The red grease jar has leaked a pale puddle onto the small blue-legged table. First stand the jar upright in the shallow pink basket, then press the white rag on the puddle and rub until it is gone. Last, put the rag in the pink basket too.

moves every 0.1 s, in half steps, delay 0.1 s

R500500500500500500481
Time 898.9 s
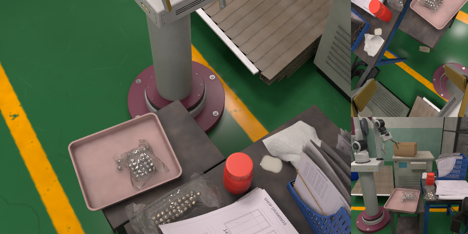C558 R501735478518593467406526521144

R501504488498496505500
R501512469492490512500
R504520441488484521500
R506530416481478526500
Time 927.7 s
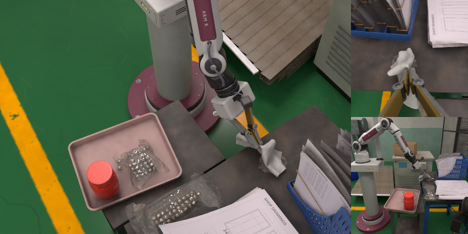C558 R541791406542579455427500431002

R455372503503520501500
R439380501501520502500
R416398503501520502500
R398418502500520500500
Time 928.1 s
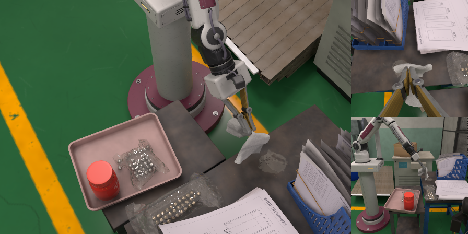C558 R533770406537579451420500440002

R379446504502520499500
R370466504502520499500
R366484504503520501500
R367494503501520502500
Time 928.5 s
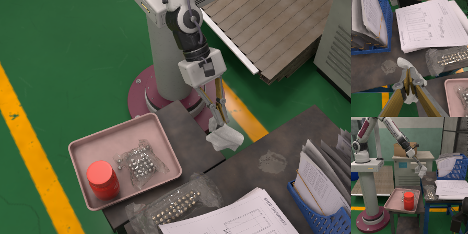C558 R514761406531579448414501449002

R381500503501518502500
R399502504501516502500
R434502504
hold
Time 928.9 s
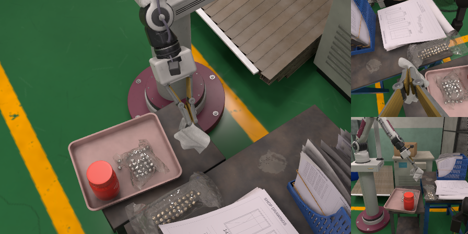C558 R495760407526580446409501458002

hold
hold
hold
hold
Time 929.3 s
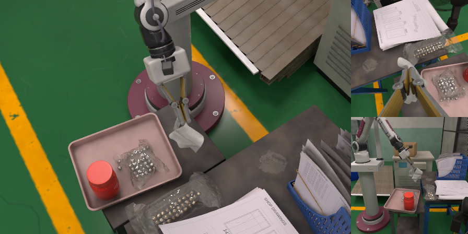C558 R492760407525580445409500459002

hold
hold
hold
hold
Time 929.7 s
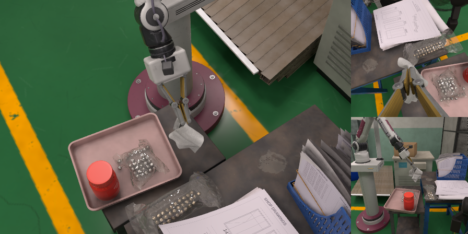C558 R492760407525580445409500459002

hold
hold
hold
hold
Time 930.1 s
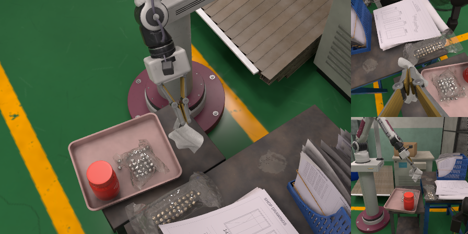C558 R492760407525580445409500459002

hold
hold
R470500501500504500500
R439500501500510500500
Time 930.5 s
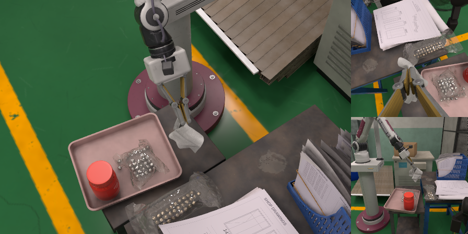C558 R492760407525580445409500459002

R400500502500514500500
R380500502500518500500
R363500503501520502500
R359500504503522501500
